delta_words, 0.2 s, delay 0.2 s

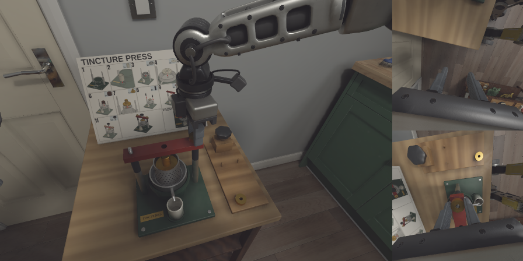R -2 312 320, 0 100 0, 35 0 -94, 29. L -360 299 162, 0 100 0, 26 0 -97, 44. Base. Camera 1316, 0 68 73, 100 0 0

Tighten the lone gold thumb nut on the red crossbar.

R cw 12 open 15 L right 0 tipaway 0 B500500500
